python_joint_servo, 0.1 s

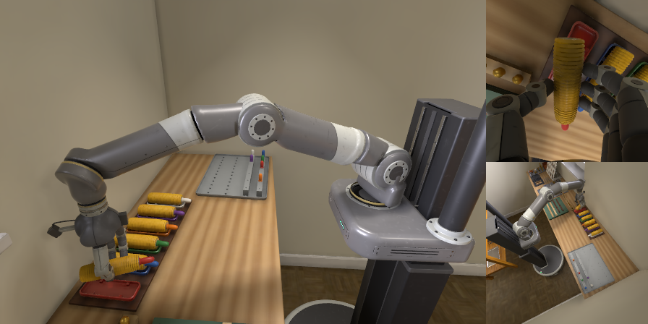R joints -15 62 -2 47 -22 83 59, 782 185 110, 0 0 -100, 35 -94 0, 39, tips 0 -32 175, 30 30 178, 0 30 177, -30 30 178. Torso joints 810. Base. Camera 413 692 660, 4 -90 -43, -100 -4 1
arm.servo_j([-0.269, 1.087, -0.039, 0.824, -0.388, 1.457, 1.034])
arm.gripper.move(0.039)
arm.move_thumb(0.000, -0.032, 0.175)
arm.move_index(0.030, 0.030, 0.178)
arm.move_middle(0.000, 0.030, 0.177)
arm.move_ring(-0.030, 0.030, 0.178)
torso.move(0.810)
base.move(0.000, 0.000, 0.000)

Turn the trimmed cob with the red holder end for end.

arm.servo_j([-0.245, 1.083, 0.023, 0.830, -0.445, 1.458, 0.687])
arm.gripper.move(0.024)
arm.move_thumb(0.000, -0.023, 0.173)
arm.move_index(0.030, 0.025, 0.177)
arm.move_middle(0.000, 0.026, 0.177)
arm.move_ring(-0.030, 0.026, 0.177)
